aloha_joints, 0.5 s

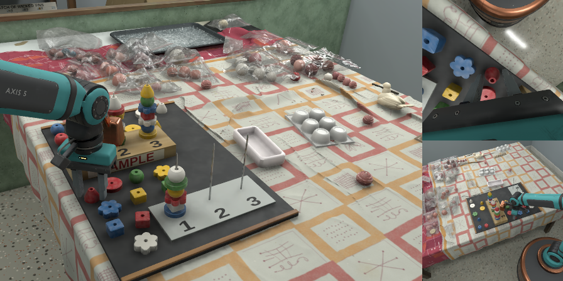R joints -44 -11 131 0 61 -19, 371 298 29, 0 0 -100, -89 46 0, 42. Camera 337 -487 636, 31 80 -52, 94 -33 7
[-0.766, -0.198, 2.278, -0.001, 1.060, -0.327, 0.38]

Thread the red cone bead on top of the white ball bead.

[-0.766, -0.192, 2.288, -0.001, 1.045, -0.327, 0.21]
